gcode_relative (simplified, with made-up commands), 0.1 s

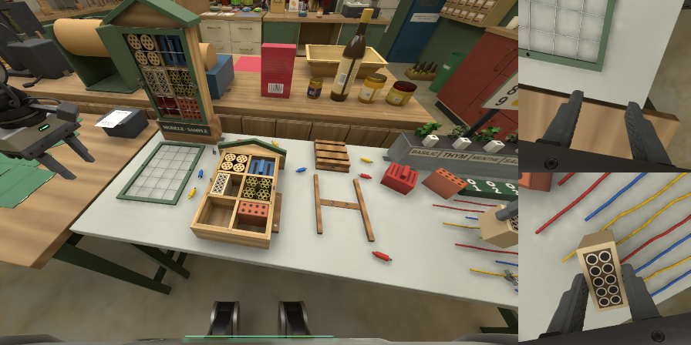R 285 -553 100, 0 0 -100, -53 -85 0, 36. L 396 422 151, 0 0 -100, -99 15 0, 45. Base. Head 0 49. Camera 118 0 443, 66 0 -75, 0 -100 0

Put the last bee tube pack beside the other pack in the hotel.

T1 G91 G1 X3.6 Y16.4 Z11.9 A0.0 B0.4 C0.5 S33.7
